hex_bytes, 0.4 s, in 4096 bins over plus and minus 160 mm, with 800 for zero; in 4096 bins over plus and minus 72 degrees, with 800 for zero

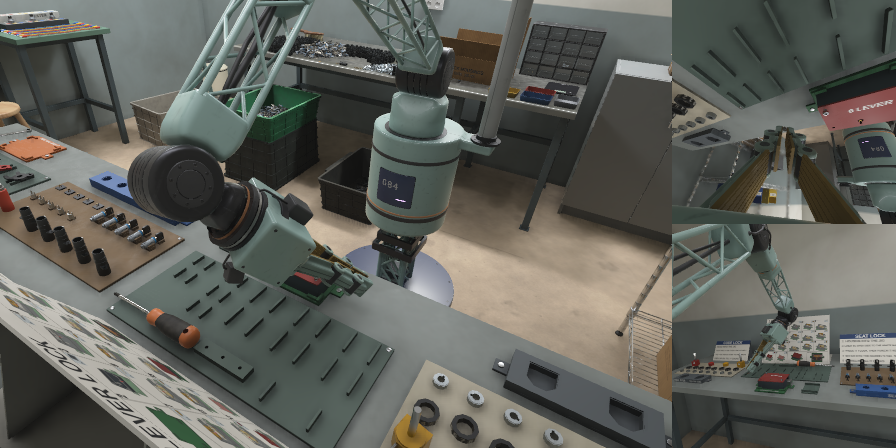R 55 461 516, 67 68 30, -38 -3 92, 7. Base. Camera 1386, 3 56 83, 100 -5 0

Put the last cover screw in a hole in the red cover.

7C597881977AA9277FFFF800800800
